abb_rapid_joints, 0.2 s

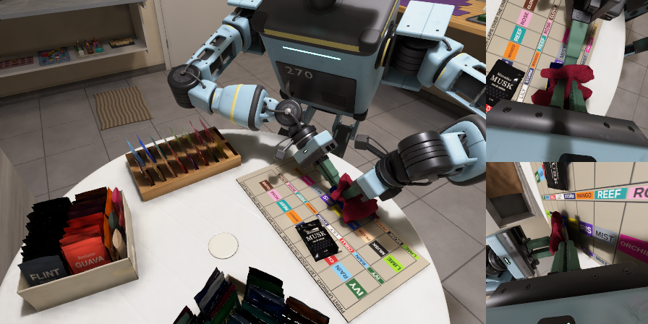R joints 109 9 -94 110 29 -43 143, 439 199 51, 31 81 -50, -19 -47 -86, 3. L joints 107 64 -73 112 109 -80 -66, 449 237 52, -18 -46 -87, -93 36 0, 11. Torso joints 255. Base. Camera 991 267 570, -64 -39 -66, -52 85 0
T_ROB_R: MoveAbsJ [108.7,9.1,-94.1,109.7,28.5,-42.7,142.6], vmax, fine, tool0;
T_ROB_R: g_MoveTo 3.1;
T_ROB_L: MoveAbsJ [106.9,63.7,-73.0,112.3,108.9,-79.9,-65.9], vmax, fine, tool0;
T_ROB_L: g_MoveTo 10.9;
Set_torso [254.5];
Set_base [0.0,0.0,0.0];

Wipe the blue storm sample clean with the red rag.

T_ROB_R: MoveAbsJ [108.6,9.0,-94.1,109.1,28.5,-42.2,142.5], vmax, fine, tool0;
T_ROB_R: g_MoveTo 3.7;
T_ROB_L: MoveAbsJ [106.0,64.5,-72.9,112.7,109.0,-80.0,-66.7], vmax, fine, tool0;
T_ROB_L: g_MoveTo 7.7;
Set_base [0.1,0.1,0.0];
